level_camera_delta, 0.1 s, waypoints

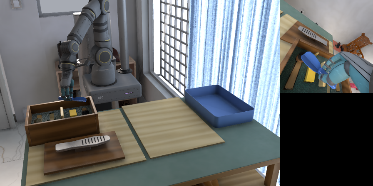R -321 510 1096, 2 100 9, -20 9 -98, 12, tips 13 27 104, 17 51 105, 4 51 105. Base. Camera 659, -1 41 91, 100 3 0

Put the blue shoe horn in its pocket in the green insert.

R470500490500544500488t501510497i500494498m500496499 B501501500
